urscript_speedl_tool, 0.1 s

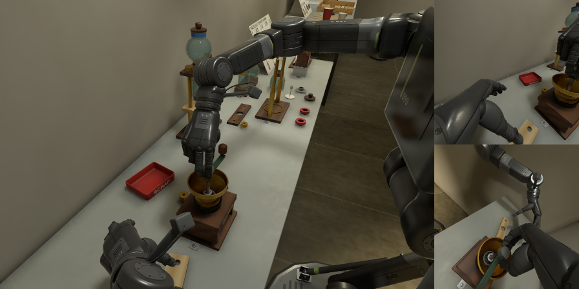R -12 440 519, 1 100 1, -23 1 -97, 20, tips 15 29 124, 24 64 125, 6 64 125, -9 40 63, -21 39 57. L -124 487 339, 20 83 53, 80 17 -57, 96, tips 15 12 123, 21 -106 124, 4 -106 125, -13 -107 122, -28 -104 102. Base. Camera 650, 1 58 81, 100 -2 0

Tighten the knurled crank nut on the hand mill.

speedl(in_tool([0.000, 0.000, 0.000, 0.08, -0.06, 1.24]), a=5) # right
rq_move(241) # right
set_thumb([0.001, -0.017, 0.001]) # right
set_index([0.000, 0.000, 0.000]) # right
set_middle([0.000, 0.000, 0.000]) # right
set_ring([0.000, 0.000, 0.000]) # right
set_little([0.000, 0.000, 0.000]) # right
speedl(in_tool([0.000, 0.000, 0.000, 0.00, 0.00, 0.00]), a=5) # left
rq_move(0) # left
set_thumb([0.000, 0.000, 0.000]) # left
set_index([0.000, 0.000, 0.000]) # left
set_middle([0.000, 0.000, 0.000]) # left
set_ring([0.000, 0.000, 0.000]) # left
set_little([0.000, 0.000, 0.000]) # left
set_base([0.000, 0.000, 0.00])
